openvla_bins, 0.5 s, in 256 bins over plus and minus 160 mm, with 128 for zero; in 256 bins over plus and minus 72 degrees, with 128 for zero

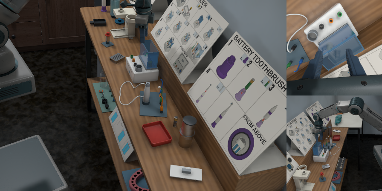R 3 -258 1609, 1 75 66, 22 -64 73, 42. Base. Camera 1811, 8 -77 -63

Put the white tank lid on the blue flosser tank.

119 122 121 131 84 84 119 128 128 128
